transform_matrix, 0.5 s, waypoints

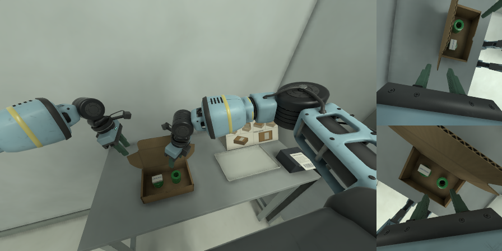R 476 -55 181, 11 15 -98, 70 -71 -3, 51. L 553 143 225, 0 -26 -97, -100 1 0, 40. Base. Head -15 37. Camera 134 -22 626, 77 -20 -61, -25 -97 0
right matrix: 0.701 0.705 0.111 0.476 0.688 -0.709 0.154 -0.055 0.187 -0.031 -0.982 0.181; gripper: 0.051
left matrix: -0.005 -1.000 -0.003 0.553 -0.966 0.005 -0.260 0.143 0.260 0.002 -0.966 0.225; gripper: 0.040
base: 0.000 0.000 0.000
head: -0.255 0.653

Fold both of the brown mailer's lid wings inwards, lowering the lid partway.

right matrix: 0.330 0.942 0.061 0.502 0.915 -0.335 0.224 -0.125 0.231 -0.018 -0.973 0.221; gripper: 0.043
left matrix: -0.005 -1.000 -0.003 0.553 -0.966 0.005 -0.259 0.143 0.259 0.002 -0.966 0.225
head: -0.254 0.653
